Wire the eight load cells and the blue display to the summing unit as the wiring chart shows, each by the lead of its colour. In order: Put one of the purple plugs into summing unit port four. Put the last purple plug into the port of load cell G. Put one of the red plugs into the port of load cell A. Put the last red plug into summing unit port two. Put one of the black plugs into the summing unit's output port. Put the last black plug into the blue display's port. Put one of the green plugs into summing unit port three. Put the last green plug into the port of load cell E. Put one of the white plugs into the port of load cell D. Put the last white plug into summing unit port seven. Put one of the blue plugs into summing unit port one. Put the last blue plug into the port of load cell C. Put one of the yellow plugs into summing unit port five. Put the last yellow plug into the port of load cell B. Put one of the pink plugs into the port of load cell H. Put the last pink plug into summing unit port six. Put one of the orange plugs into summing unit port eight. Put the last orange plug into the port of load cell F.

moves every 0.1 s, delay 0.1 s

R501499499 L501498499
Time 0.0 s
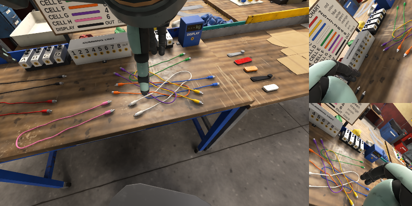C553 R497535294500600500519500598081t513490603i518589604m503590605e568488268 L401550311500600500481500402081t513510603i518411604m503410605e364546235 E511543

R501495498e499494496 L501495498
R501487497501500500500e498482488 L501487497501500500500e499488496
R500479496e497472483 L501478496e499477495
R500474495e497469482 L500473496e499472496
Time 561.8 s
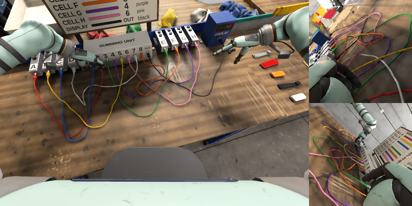C563 R570597348471596504405471515061t513489603i513589604m505537562e619567275 L435612345500600500404500473013t514479591i515442592m505464562e378561277 E500557

L502502508499500501500t501497500i500503500
L503505518499500502500t501494498i501506498m500500499
L504507521499500503500t500498500i500502500m500500501
L503509519499500503500t500497499i500503499m499500500
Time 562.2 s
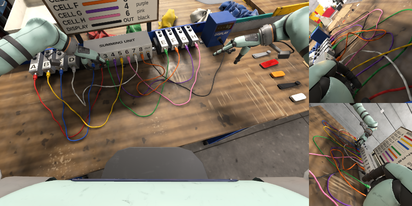C563 R570597348471596504405471515061t513489603i513589604m505537562e619567275 L436614350498600499404498473009t515476590i515446591m505464562e381562281 E500557

L502510513500500502500t500491496i501509496m500500498
L500512506t500499500i500501500m500499500
L499512502501500501500t500497499i501505499m500500499
L499511500t500504502i499496502m500500502
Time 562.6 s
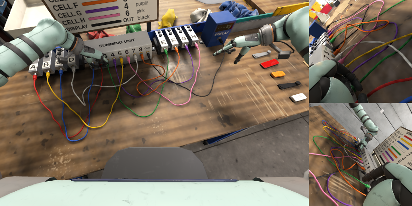C563 R570597348471596504405471515061t513489603i513589604m505537562e619567275 L436619355496600498404495474002t515471589i515450590m505463561e386565286 E500557

L500506499
L500501499
Li500498501
Lt500498501i500502501
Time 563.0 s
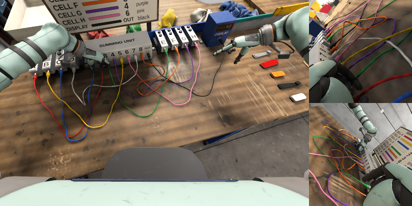C563 R570597348471596504405471515061t513489603i513589604m505537562e619567275 L436622356495600498404495474006t515474590i515448591m505464563e387567286 E500557

Lt500495501i500504501
Lt500495500
Lt500496500i501505500
Lt500497500i501505500
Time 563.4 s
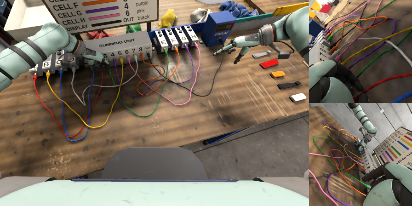C563 R570597348471596504405471515061t513489603i513589604m505537562e619567275 L436622356495600498404495474000t515470591i515451592m505464563e387567286 E500557

Li501505500
Lt500497500i500505500
Lt500496500i500505499
Lt500495499i501506498
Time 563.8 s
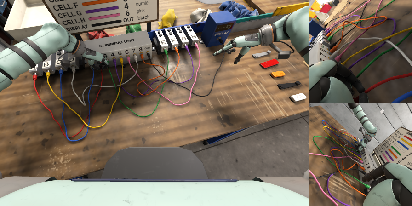C563 R570597348471596504405471515061t513489603i513589604m505537562e619567275 L436622356495600498404495474000t515468591i516455593m505464563e387567286 E500557

Lt500499499i500502499
Lt501491494i502510493m500500499
Lt503483488i504516487m500500497
L500499500t504478483i505521482
L499498503m500500497
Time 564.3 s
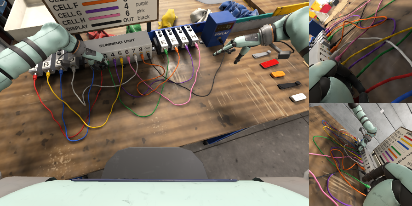C563 R570597348471596504405471515061t513489603i513589604m505537562e619567275 L436622356495600498404495474000t515468591i516456593m505464562e387567286 E500557

L498497507i505520483m500500497
L498498506
Lt503479485i504519484m500500497
Lt503480487i504518486
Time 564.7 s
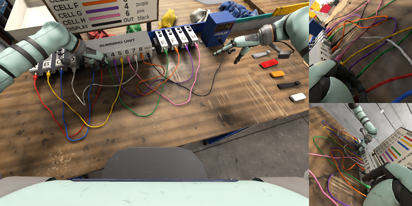C563 R570597349471596504405471514061t513489603i513589604m505537562e619568276 L436622358495600498404495474000t515467591i516456592m505463558e388567288 E500557

L498499504t502483489i503516488m500500497
R499499501 Lt502486491i503513490
L499499501i503513491m500499499
L500499498
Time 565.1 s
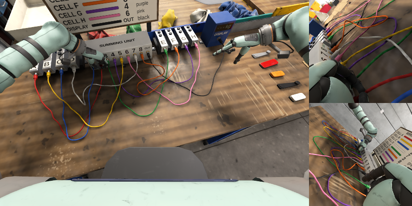C563 R570597349471596504405471514061t513489603i513589604m505537562e619568276 L436622358495600499404495474000t515468591i516456592m505463555e389567288 E500557

Lt501490494i502508494m500500502
Lt500499498i500498498m500502503
L499498499t500505500i499492499m500502504
Lt500506500i499491500m500502504
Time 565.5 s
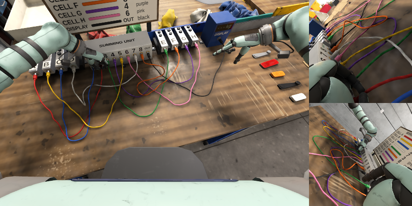C563 R570597349471596504405471515061t513489603i513589604m505537562e619567275 L436622356495600498404495474000t515468591i516456592m505463556e388567287 E500557

Lt499507500i499491500m500500502
Lt500504500i500496500m500500502
Lt500501500i500499500m500498503
L500497498
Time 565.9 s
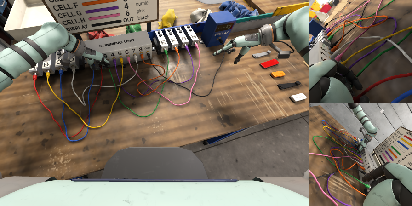C563 R570597348471596504405471515061t513489603i513589604m505537562e619567275 L436622356495600498404495474006t515474590i515447591m505465560e388567286 E500557

L501489497
L501481495t499503500i499497500
L500476490501500497500t499505500i499495500
L497473485502500493500t500503500i500498500
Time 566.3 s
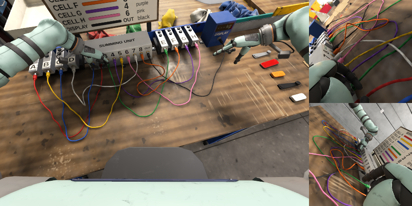C563 R570597348471596504405471515061t513489603i513589604m505537562e619567275 L436618355495600499404495474007t515474591i515446592m505463562e386565286 E500557

L485472479503499489500t499506500i499494500
L472472474503499486500t499510501i499490500
L466472472504499484500t499513502i498485503e473488460
L467474473504498485500t499516508i499482509
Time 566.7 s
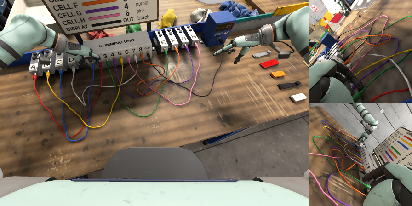C563 R570597348471596504405471515061t513489603i513589604m505537562e619567275 L431606347510599503404510473017t514481591i514440592m505463562e376561274 E500557

L475479478503499488500t500516512i500482513
L483485485502500491500t501518511i501486510
L492492493t502515505i501492504e497503491
L498497497t500509501i500495500
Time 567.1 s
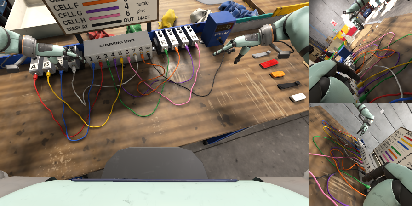C563 R570597349471596504405471514061t513489603i513589604m505537562e619568276 L420597339527596509408529472049t513501603i513416604m505463562e369556261 E500557

Lt499504499
hold
hold
hold
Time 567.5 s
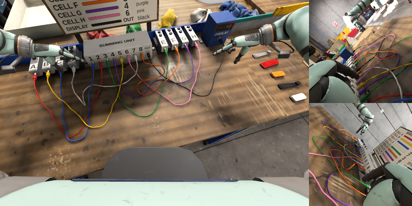C563 R570597348471596504405471515061t513489603i513589604m505537562e619567275 L420597338528596509409529472060t513510603i513412604m505463562e369557259 E500557

hold
L500498498
hold
hold
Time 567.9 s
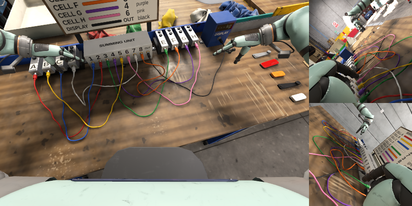C563 R570597348471596504405471515061t513489603i513589604m505537562e619567275 L420597338528596509409529472060t513510603i513411604m505463562e369557259 E500557

L500499499
hold
hold
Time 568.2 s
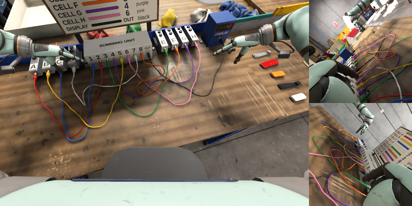C563 R570597348471596504405471515061t513489603i513589604m505537562e619567275 L420597338528596509409529472060t513510603i513411604m505463562e369557259 E500557

hold
hold
hold
hold
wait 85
done
